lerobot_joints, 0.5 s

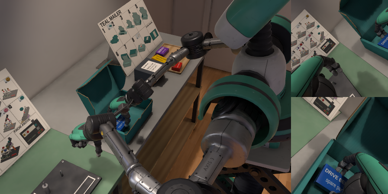R joints 79 10 -91 92 33 -83 86, 510 89 788, 0 0 -100, 100 0 0, 44, tips 15 16 124, 24 75 125, 6 74 126, -10 42 56, -22 42 51. L joints 50 90 -46 123 72 -50 24, 475 315 885, -1 -1 -100, -97 26 0, 56, tips 15 -12 125, 23 -83 125, 6 -82 125, -9 -40 65, -22 -39 59. Torso joints 203. Base. Camera 12 793 1635, 36 -68 -64, -89 -46 -1
{"right_j1.pos": 79.4, "right_j2.pos": 10.5, "right_j3.pos": -90.6, "right_j4.pos": 91.8, "right_j5.pos": 32.5, "right_j6.pos": -82.5, "right_j7.pos": 85.8, "right_grip.pos": 46, "right_thumb_x.pos": 15.1, "right_thumb_y.pos": 15.6, "right_thumb_z.pos": 124.4, "right_index_x.pos": 23.7, "right_index_y.pos": 74.7, "right_index_z.pos": 125.2, "right_middle_x.pos": 5.8, "right_middle_y.pos": 74.4, "right_middle_z.pos": 125.5, "right_ring_x.pos": -10.3, "right_ring_y.pos": 42.1, "right_ring_z.pos": 56.1, "right_little_x.pos": -21.8, "right_little_y.pos": 42.0, "right_little_z.pos": 51.0, "left_j1.pos": 49.8, "left_j2.pos": 89.9, "left_j3.pos": -46.4, "left_j4.pos": 123.1, "left_j5.pos": 72.4, "left_j6.pos": -49.8, "left_j7.pos": 24.5, "left_grip.pos": 58, "left_thumb_x.pos": 14.8, "left_thumb_y.pos": -11.5, "left_thumb_z.pos": 124.6, "left_index_x.pos": 23.3, "left_index_y.pos": -82.7, "left_index_z.pos": 124.9, "left_middle_x.pos": 5.9, "left_middle_y.pos": -82.5, "left_middle_z.pos": 125.1, "left_ring_x.pos": -9.5, "left_ring_y.pos": -40.0, "left_ring_z.pos": 65.4, "left_little_x.pos": -21.5, "left_little_y.pos": -39.2, "left_little_z.pos": 59.2, "t1.pos": 203.2, "forward.pos": 0.0, "left.pos": 0.0, "turn_left.pos": 0.0}

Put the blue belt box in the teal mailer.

{"right_j1.pos": 78.1, "right_j2.pos": 9.9, "right_j3.pos": -92.9, "right_j4.pos": 89.4, "right_j5.pos": 31.2, "right_j6.pos": -79.7, "right_j7.pos": 86.9, "right_grip.pos": 30, "right_thumb_x.pos": 16.3, "right_thumb_y.pos": 38.6, "right_thumb_z.pos": 119.6, "right_index_x.pos": 22.7, "right_index_y.pos": 63.4, "right_index_z.pos": 123.2, "right_middle_x.pos": 5.5, "right_middle_y.pos": 62.2, "right_middle_z.pos": 122.2, "right_ring_x.pos": -10.5, "right_ring_y.pos": 42.4, "right_ring_z.pos": 55.9, "right_little_x.pos": -21.4, "right_little_y.pos": 42.0, "right_little_z.pos": 50.9, "left_j1.pos": 49.7, "left_j2.pos": 89.7, "left_j3.pos": -46.4, "left_j4.pos": 122.9, "left_j5.pos": 72.4, "left_j6.pos": -49.8, "left_j7.pos": 24.4, "left_grip.pos": 58, "left_thumb_x.pos": 14.9, "left_thumb_y.pos": -11.6, "left_thumb_z.pos": 124.7, "left_index_x.pos": 23.2, "left_index_y.pos": -83.2, "left_index_z.pos": 125.5, "left_middle_x.pos": 5.9, "left_middle_y.pos": -82.5, "left_middle_z.pos": 125.1, "left_ring_x.pos": -9.5, "left_ring_y.pos": -40.0, "left_ring_z.pos": 65.5, "left_little_x.pos": -21.2, "left_little_y.pos": -39.2, "left_little_z.pos": 59.8, "t1.pos": 203.3, "forward.pos": 0.0, "left.pos": 0.0, "turn_left.pos": 0.0}
